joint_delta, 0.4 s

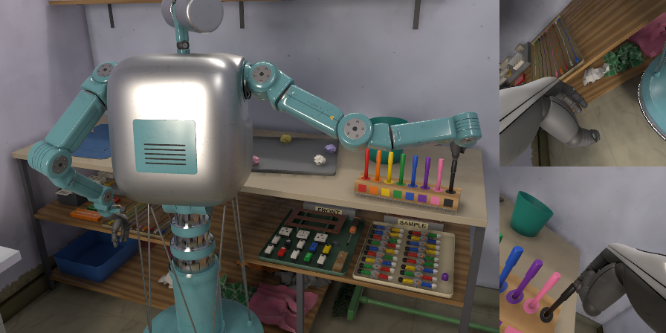R joints -27 55 95 44 86 -81 -66, 145 -809 921, 35 -3 -94, 88 -34 33, 0, tips 21 44 80, 18 48 125, 6 44 75. L joints -45 24 -1 105 10 -27 15, 111 323 564, -26 0 -97, -97 0 26, 46, tips 15 -16 124, 21 -77 125, 4 -77 125. Torso joints 269. Base. Camera -1258 -467 1456, 91 19 -38, 19 -98 -4

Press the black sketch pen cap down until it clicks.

R523505479445498513451500t500500500i500500500m500500500 L499495501505495495500501t500500500i500500500m500500500
